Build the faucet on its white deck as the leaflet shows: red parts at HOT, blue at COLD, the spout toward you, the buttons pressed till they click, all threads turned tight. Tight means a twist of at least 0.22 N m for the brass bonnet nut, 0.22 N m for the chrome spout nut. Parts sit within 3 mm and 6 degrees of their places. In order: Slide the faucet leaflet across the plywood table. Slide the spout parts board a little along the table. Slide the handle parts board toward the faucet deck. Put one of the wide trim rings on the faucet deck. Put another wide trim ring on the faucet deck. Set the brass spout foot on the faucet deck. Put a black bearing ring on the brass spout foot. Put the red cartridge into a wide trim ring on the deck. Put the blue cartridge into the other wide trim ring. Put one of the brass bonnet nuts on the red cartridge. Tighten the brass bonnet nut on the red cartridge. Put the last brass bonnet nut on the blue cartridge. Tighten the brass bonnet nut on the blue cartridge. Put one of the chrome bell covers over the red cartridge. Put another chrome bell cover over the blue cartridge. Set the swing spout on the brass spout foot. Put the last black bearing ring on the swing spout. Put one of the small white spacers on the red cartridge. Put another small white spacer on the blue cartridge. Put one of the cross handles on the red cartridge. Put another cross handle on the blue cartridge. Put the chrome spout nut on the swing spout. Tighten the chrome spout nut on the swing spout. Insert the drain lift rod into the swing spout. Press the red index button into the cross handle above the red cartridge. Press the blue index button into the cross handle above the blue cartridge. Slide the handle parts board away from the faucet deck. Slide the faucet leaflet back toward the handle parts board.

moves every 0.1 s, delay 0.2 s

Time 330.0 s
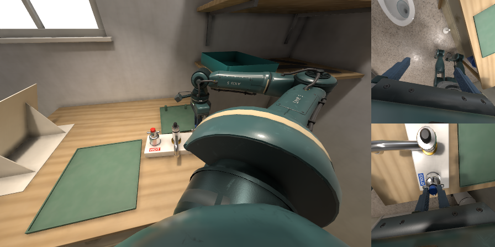C538 R516592364499600500478499598020e585536333 L408540204500600500549500587110e432497134 E439538

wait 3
R500501500
R500504500
R500507500
R500509500
R500512500
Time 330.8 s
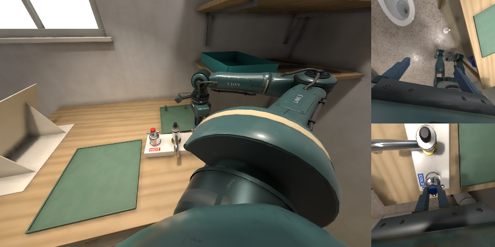C538 R516593364499600500478499598020e585536333 L408540204500600500549500587110e432497134 E439538

R500514500
R500517500
R500517500
hold
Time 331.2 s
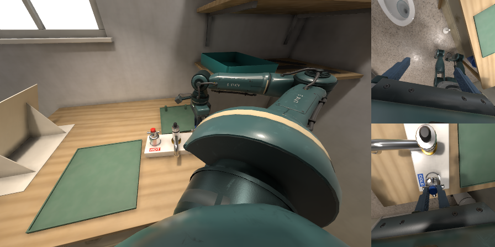C538 R516594364499600501478498598020e585535334 L408540204500600501549500587110e432497135 E439538

R500514500
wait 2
R500510500
R500506500
R500502500
